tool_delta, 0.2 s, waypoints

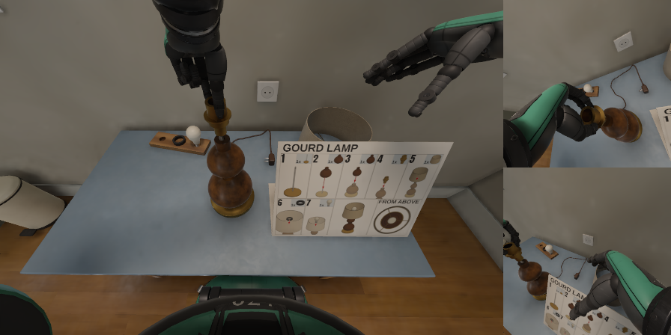R 241 150 280, -57 82 -11, -17 1 99, 96, tips 15 -12 123, 21 106 124, 4 106 125, -13 107 122, -28 104 102. L -67 178 284, 1 100 -6, 34 -6 -94, 30, tips 16 -21 124, 24 -66 125, 6 -66 126, -10 -43 56, -22 -42 51. Base. Head 0 45. Camera 551, 0 80 60, 100 0 0

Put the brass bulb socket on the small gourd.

R500501500500500500500t500500500 L498501506500500500485t501481496i499508498m500509497r499501500l501501500 B500500500
